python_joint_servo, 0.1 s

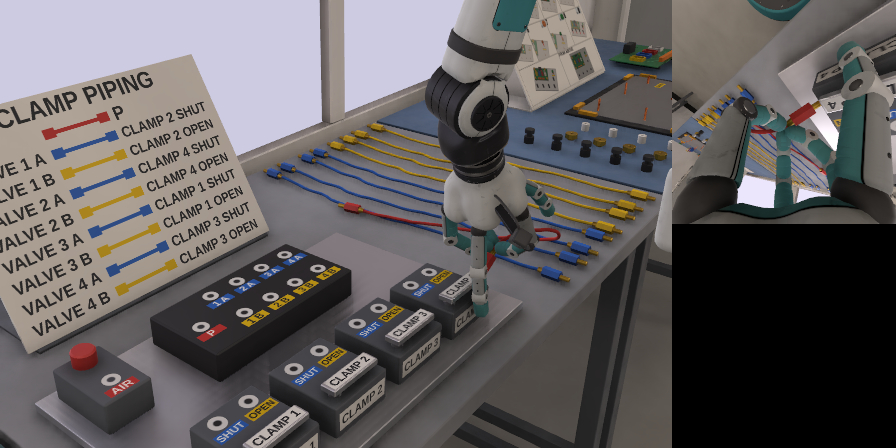R joints -23 33 132 -45 32 65, 400 41 80, 1 -41 -91, 100 0 1, 2, tips 0 -9 134, 89 -29 145, 6 7 133, -6 7 134, -89 -29 145. Torso joints 802. Base. Camera -2 843 558, 57 -69 -45, -77 -64 -1
arm.servo_j([-0.402, 0.583, 2.305, -0.790, 0.567, 1.139])
arm.gripper.move(0.002)
arm.move_thumb(0.000, -0.009, 0.134)
arm.move_index(0.089, -0.029, 0.145)
arm.move_middle(0.006, 0.007, 0.133)
arm.move_ring(-0.006, 0.007, 0.134)
arm.move_little(-0.089, -0.029, 0.145)
torso.move(0.802)
base.move(0.000, 0.000, 0.000)

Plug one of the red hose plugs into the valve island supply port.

arm.servo_j([-0.419, 0.565, 2.300, -0.753, 0.585, 1.114])
arm.gripper.move(0.000)
arm.move_thumb(0.000, 0.001, 0.126)
arm.move_index(0.088, -0.029, 0.145)
arm.move_middle(0.001, 0.000, 0.127)
arm.move_ring(0.000, 0.000, 0.127)
arm.move_little(-0.088, -0.029, 0.145)
